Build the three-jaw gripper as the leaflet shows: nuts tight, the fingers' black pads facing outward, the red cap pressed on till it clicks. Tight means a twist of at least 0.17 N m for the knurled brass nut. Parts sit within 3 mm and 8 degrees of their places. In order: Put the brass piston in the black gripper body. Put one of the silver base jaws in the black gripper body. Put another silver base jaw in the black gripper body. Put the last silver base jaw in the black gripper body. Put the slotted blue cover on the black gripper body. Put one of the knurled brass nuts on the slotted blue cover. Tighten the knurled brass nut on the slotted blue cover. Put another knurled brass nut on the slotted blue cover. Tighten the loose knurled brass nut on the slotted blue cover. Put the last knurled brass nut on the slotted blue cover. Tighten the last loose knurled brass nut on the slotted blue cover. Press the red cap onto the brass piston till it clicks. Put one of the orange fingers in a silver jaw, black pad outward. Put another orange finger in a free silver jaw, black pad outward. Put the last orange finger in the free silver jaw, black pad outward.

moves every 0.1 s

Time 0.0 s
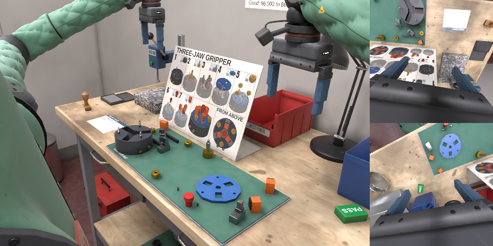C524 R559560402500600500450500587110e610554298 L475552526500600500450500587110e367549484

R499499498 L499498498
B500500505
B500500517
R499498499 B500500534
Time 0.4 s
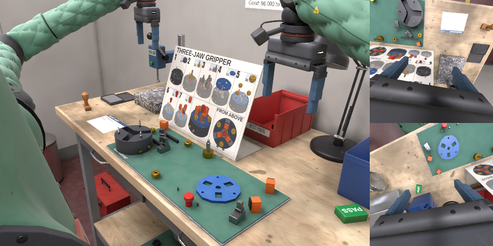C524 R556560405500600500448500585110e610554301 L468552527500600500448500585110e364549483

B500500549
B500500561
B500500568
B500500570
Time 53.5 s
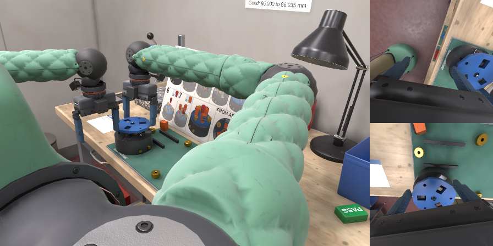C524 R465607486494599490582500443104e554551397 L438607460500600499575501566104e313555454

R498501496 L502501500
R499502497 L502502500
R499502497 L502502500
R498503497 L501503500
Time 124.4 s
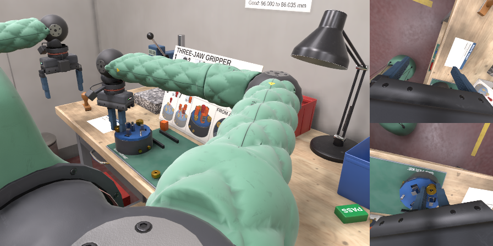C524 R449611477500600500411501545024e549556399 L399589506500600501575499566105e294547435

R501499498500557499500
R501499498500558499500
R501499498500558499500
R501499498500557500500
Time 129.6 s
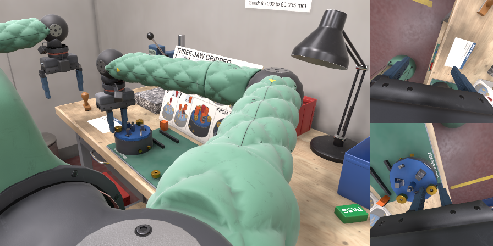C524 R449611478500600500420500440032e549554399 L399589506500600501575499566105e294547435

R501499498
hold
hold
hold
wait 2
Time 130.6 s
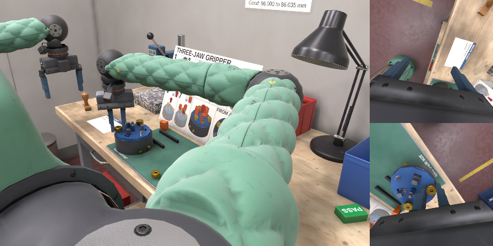C524 R449611477500600500401500488024e549555399 L399589506500600500575499566105e294548435

R501499498500558499500
R501499498500557499500e493509502
R501499498500556499500
R501499498500558499500
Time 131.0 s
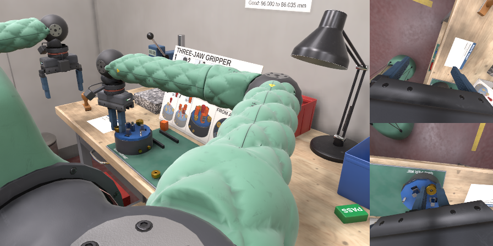C524 R449611477500600500416500554024e549557399 L399589506500600501575499566105e294547435

R501499498500558499500
R501499498500558499500
R501499498500557499500
R501499498500556500500
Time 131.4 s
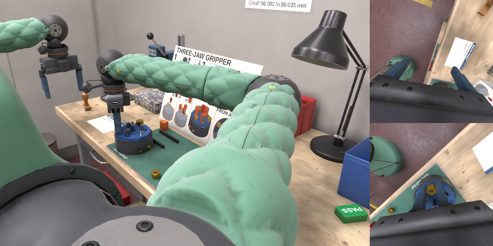C524 R449611477500600500491500600024e549558399 L399589506500600501575499566105e294547435

R501499498500558500500e492510503
R501499498499558500500
R501499498499556500500
R501499498500557500500
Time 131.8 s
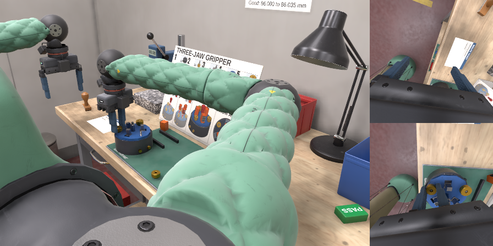C524 R449611477500600499566501575024e549560399 L399589506500600501575499566105e294547435

R501499498500558499500
R501499498499547500500
R501499498500525500500
hold
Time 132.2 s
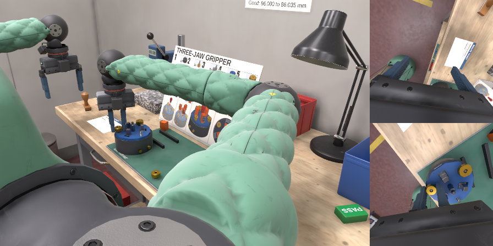C524 R449611477499600500595501532024e549561399 L399589506500600501575499566105e294547435

hold
R501499498500509500500e492507503
R501499498500517500500
R501499498500520500500
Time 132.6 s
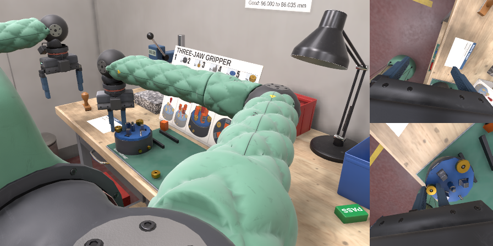C524 R449611477499600500599501517024e549562399 L399589506500600501575499566105e294547435

R501499498500520500500
R501499498500521500500
R501499498500521500500
R501499498500521500500
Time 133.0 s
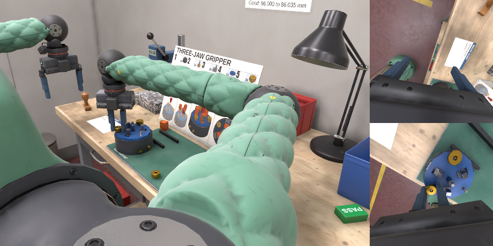C524 R449611477499600500599501487024e549563399 L399589506500600501575499566105e294547435

R501499498499521500500
R501499498499521500500
R501499498500521499500
R501499498500520499500
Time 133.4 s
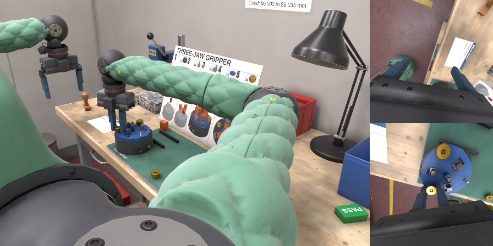C524 R449611477499600500591501459024e548564399 L399589506500600501575499566105e294547435

R501499498500521500500
R501499498500521500500e493508502
R501499498500521500500
R501499498500521500500
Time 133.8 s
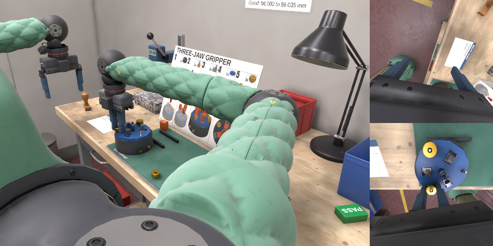C524 R449611477499600500575501434024e548566398 L399589506500600501575499566105e294547435

R501499498500521500500
R501499498500521500500
R501499498500521500500
R501499498500521500500
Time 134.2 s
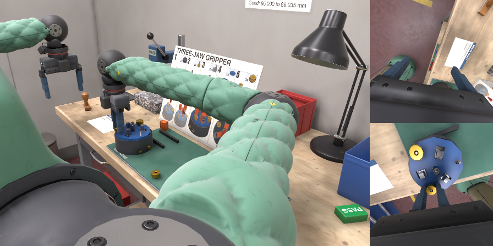C524 R449611477499600500553501415024e548567398 L399589506500600501575499566105e294547435

R501499498500520500500
R501499498500517500500
R500499498500511499500
R500499498500508499500
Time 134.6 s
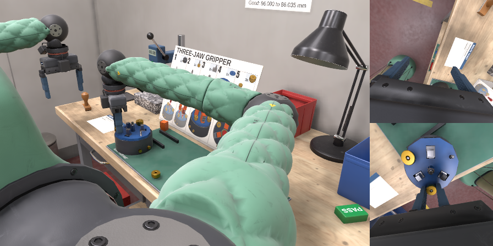C524 R449611477500600500535500407024e548567398 L399589506500600501575499566105e294547435

R500499498500508500500
R500499498500508500500
R500499498500508500500
R500499498500512500500
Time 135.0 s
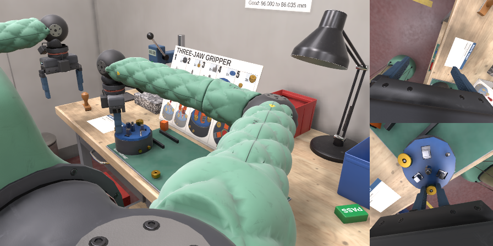C524 R449611477500600500525500403024e548568398 L399589506500600501575499566105e294547435

R500499498500518500500
R500498498500521500500
R500498498500521500500e492508502
R500498498500520500500
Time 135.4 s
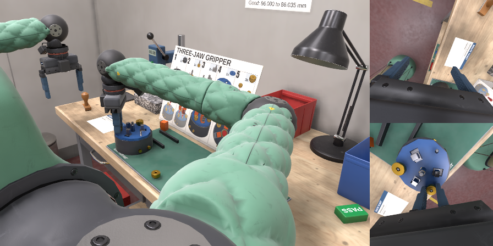C524 R449611477500600500500500400023e547569398 L399589506500600500575499566105e294547435

R500498498500520500500
R500498498500496500500
hold
hold
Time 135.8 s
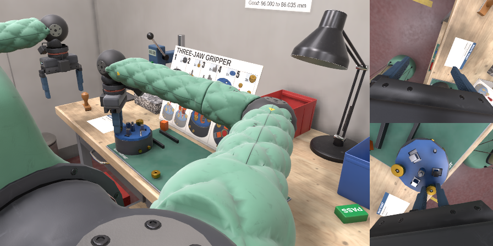C524 R449611477500600500495500400022e547570398 L399589506500600501575499566105e294547435

hold
hold
R500498498500499500515
R500498498500499500509
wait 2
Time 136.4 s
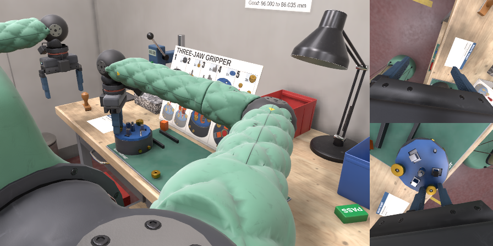C524 R449611477500600500496500400031e547569398 L399589506500600501575499566105e294547435

R500496499
R500487499
R501477497500498500500
R504471493501488500500
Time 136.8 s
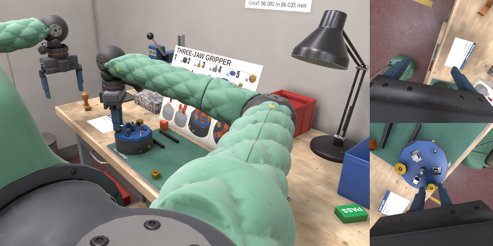C524 R449607477500600500498500400031e547567399 L399589506500600500575499566105e294547435

R508473489501477500507
R512481484500468500500
R515491481500463500500
R515497481500461500500
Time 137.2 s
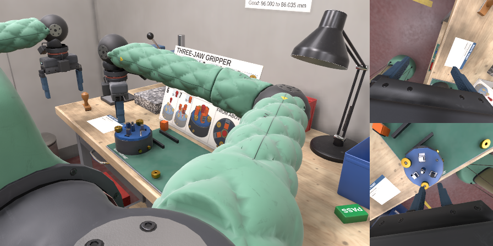C524 R453599472500600501538501408031e554562396 L399589506500600501575499566105e294547435

R514499482500461499500
R512500482500461499500e511503494
R512500483500460500500
R512501484499461500500
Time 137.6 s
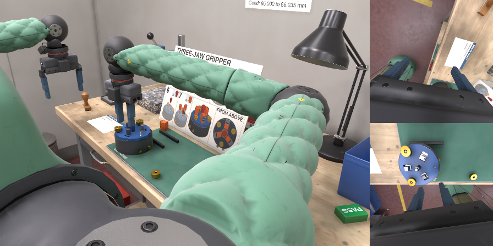C524 R458600465500600501582501443038e561562392 L399589506500600500575499566105e294547435

R512501484500461500500
R511501483500461500500
R511500484500461500500
R511500485500461500500
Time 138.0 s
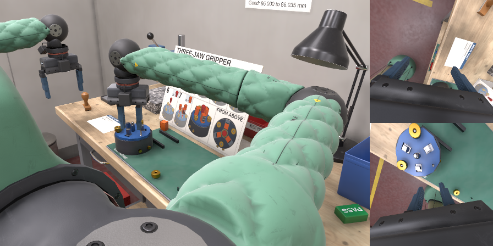C524 R463601459500600501600500496038e568561389 L399589506500600501575499566105e294547435

R511501485500461500500
R511501485500461499500
R511501484500461499500
R511501485500461500500
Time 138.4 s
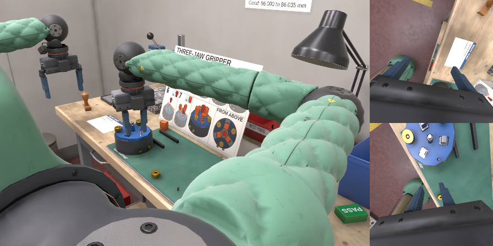C524 R467602453500600501587499550038e573560385 L399589506500600501575499566105e294547435

R511500485500461500500
R511500484500460500500e509503493
R511500484500461500500e510505492
R511502484499461500500
